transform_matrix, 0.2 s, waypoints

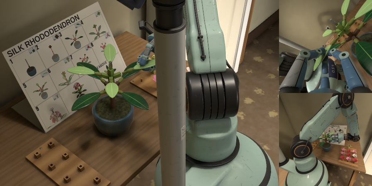R 277 -91 246, -14 98 -12, 5 -12 -99, 0, tips 0 -9 145, 2 5 143, -8 2 146. Base. Camera -371 667 1016, 49 -56 -66, -75 -66 0
matrix: 0.989 0.047 -0.140 0.277 0.145 -0.118 0.982 -0.091 0.029 -0.992 -0.124 0.246; gripper: 0.000; thumb: 0.000 -0.009 0.145; index: 0.002 0.005 0.143; middle: -0.008 0.002 0.146
base: 0.000 0.000 0.000

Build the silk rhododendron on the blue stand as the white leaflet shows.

matrix: 0.985 0.097 -0.143 0.279 0.153 -0.109 0.982 -0.088 0.080 -0.989 -0.122 0.245; gripper: 0.016; thumb: 0.002 0.014 0.130; index: -0.016 -0.009 0.127; middle: 0.011 -0.012 0.131
